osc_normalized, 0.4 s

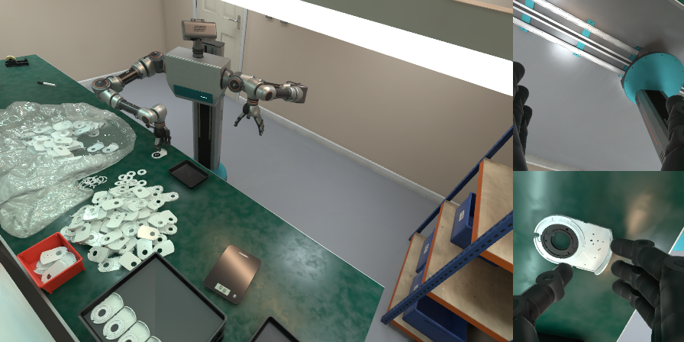R 418 -72 801, 0 0 -100, -100 3 0, 35, tips 0 -33 145, 23 20 147, 0 20 146, -23 20 147. L 344 428 1040, 0 0 -100, 0 -100 0, 126, tips 0 76 145, 23 -74 147, 0 -74 147, -23 -74 147. Base. Camera 1559 676 1833, -74 -10 -66, -25 96 14

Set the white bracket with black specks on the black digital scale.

[-0.064, 0.027, 0.028, -0.002, -0.005, -0.455, 0.79, 0.000, 0.089, -0.024, 0.000, -0.058, -0.013, 0.000, -0.054, -0.013, 0.000, -0.040, -0.013, 0.000, 0.000, 0.000, 0.000, 0.000, 0.000, -1.00, 0.000, 0.000, 0.000, 0.000, 0.000, 0.000, 0.000, 0.000, 0.000, 0.000, 0.000, 0.000, 0.000, 0.000, 0.000]
